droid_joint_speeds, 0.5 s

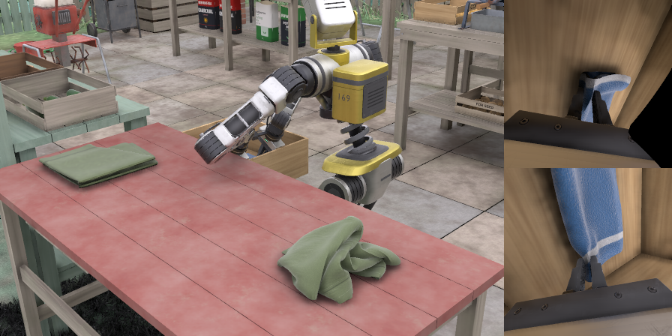R joints 69 8 -114 107 32 -87 30, 361 6 681, 52 -6 -85, 85 -8 52, 12. L joints 32 54 -74 125 14 -69 161, 380 181 683, 53 -6 -85, 84 -8 53, 17. Torso joints 318. Base. Camera -1132 1641 1609, 63 -67 -40, -74 -68 -3

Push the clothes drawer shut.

[-0.02, -0.01, 0.00, 0.00, 0.01, -0.02, 0.02, 0.62, -0.14, -0.02, 0.13, 0.01, -0.03, -0.02, -0.07, 0.62, 0.000, 0.000, 0.000, 0.000]
